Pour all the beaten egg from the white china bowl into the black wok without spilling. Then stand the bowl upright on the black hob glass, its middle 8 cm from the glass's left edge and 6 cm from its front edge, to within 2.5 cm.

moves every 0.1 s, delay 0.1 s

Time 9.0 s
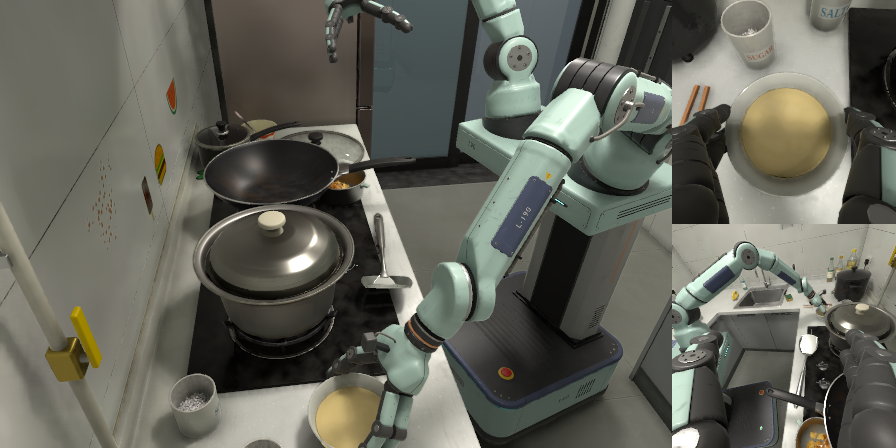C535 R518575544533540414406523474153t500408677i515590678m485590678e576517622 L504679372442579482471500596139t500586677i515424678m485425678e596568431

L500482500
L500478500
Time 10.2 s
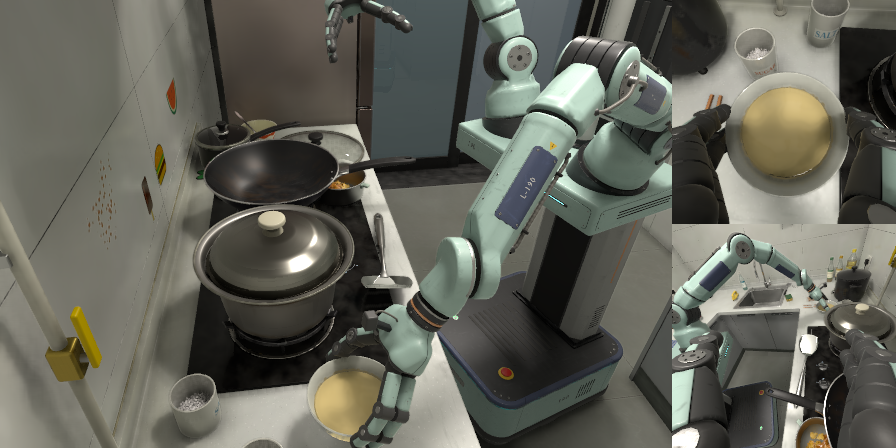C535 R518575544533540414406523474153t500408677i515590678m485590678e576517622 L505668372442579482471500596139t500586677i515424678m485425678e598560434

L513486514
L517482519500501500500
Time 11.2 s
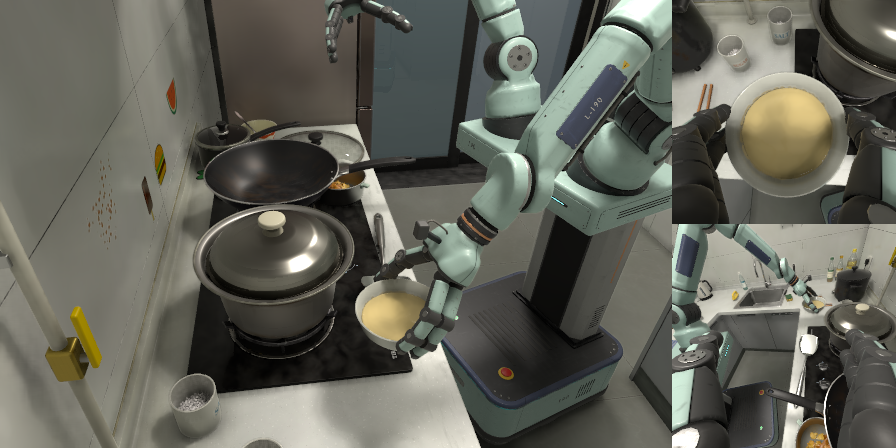C535 R518575544533540414406523474153t500408677i515590678m485590678e576517622 L526643402440579488482501598139t500586677i515424678m485425678e625526444

L511474547501509499500
L506476549501510499500
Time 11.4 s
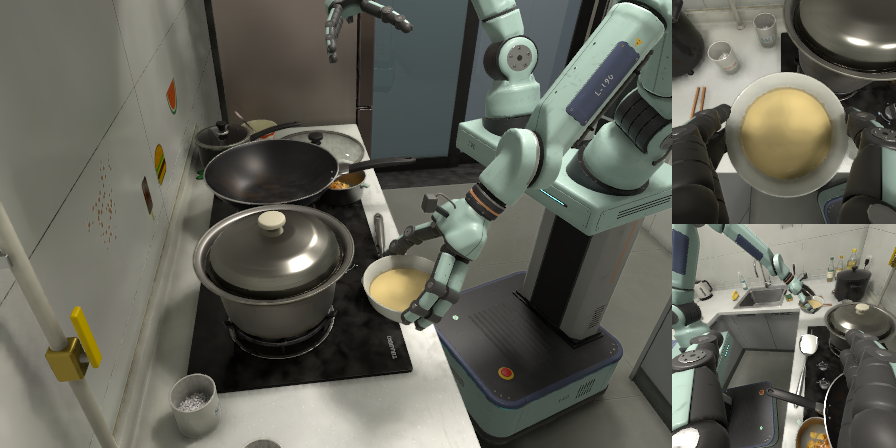C535 R518575544533540414406523474153t500408677i515590678m485590678e576517622 L529638412439579492488501599139t500586677i515424678m485425678e630521448

L501477551501510499500
L496479551501510499500e505486525
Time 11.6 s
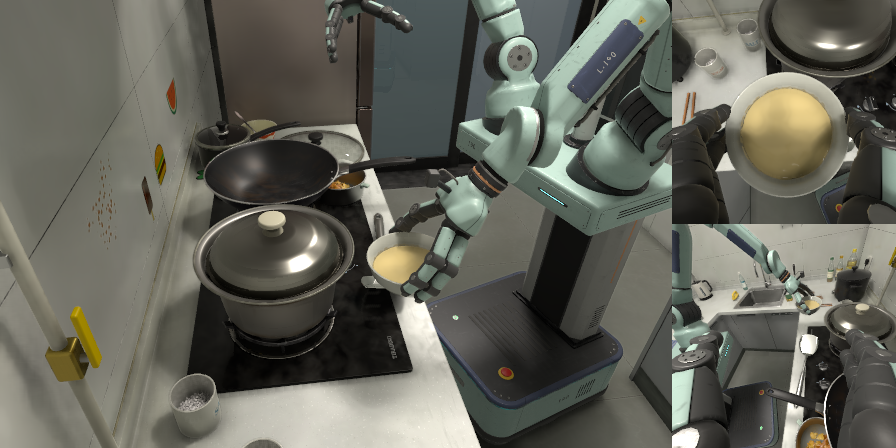C535 R518575544533540414406523474153t500408677i515590678m485590678e576517622 L530633422439579497495500600138t500586677i515424678m485425678e633518453

L491481551500511500500e501489524
L487485551500511500500
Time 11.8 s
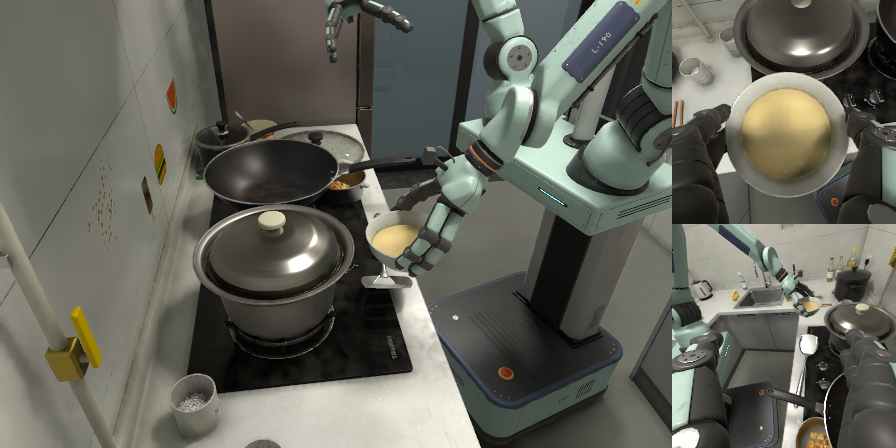C535 R518575544533540414406523474153t500408677i515590678m485590678e576517622 L529629433439579501502500600138t500586677i515424678m485425678e634515458

L484488550500511499500
L480490549501511499500
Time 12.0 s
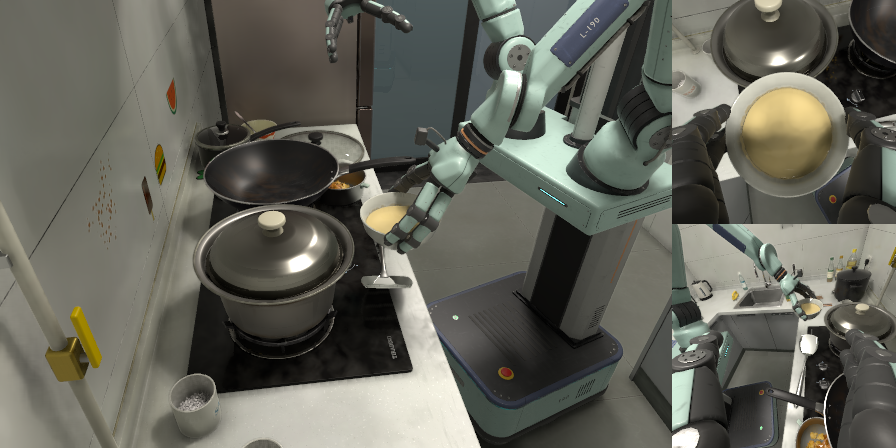C535 R518575544533540414406523474153t500408677i515590678m485590678e576517622 L526626444439579506510500599138t500586677i515424678m485425678e632514463

L477492549501512500500
L474494547500512500500
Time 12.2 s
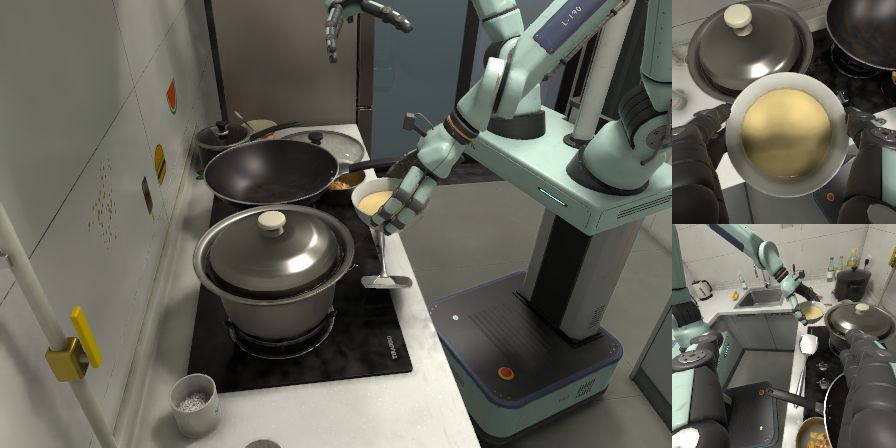C535 R518575544533540414406523474153t500408677i515590678m485590678e576517622 L521624455441580511518500598138t500586677i515424678m485425678e629514466

L472496546500512500500
L470498545500511501500
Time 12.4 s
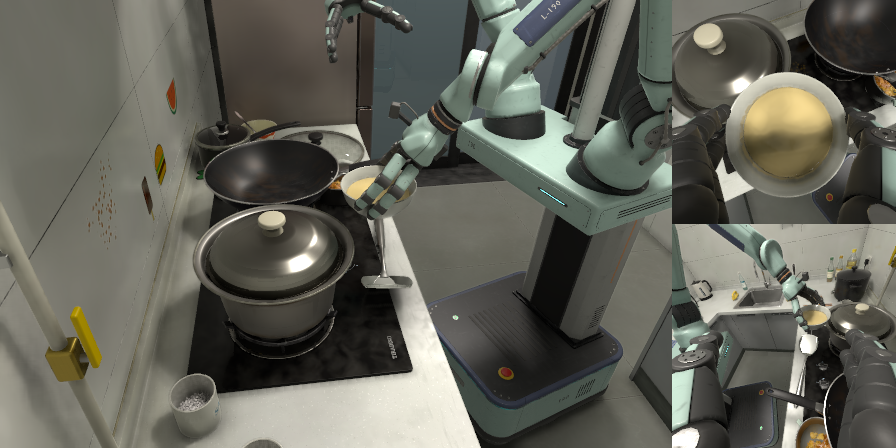C535 R518575544533540414406523474153t500408677i515590678m485590678e576517622 L515623465442580516527500596138t500586677i515424678m485425678e624515469

L468501544501511501500
L467502542500511500500
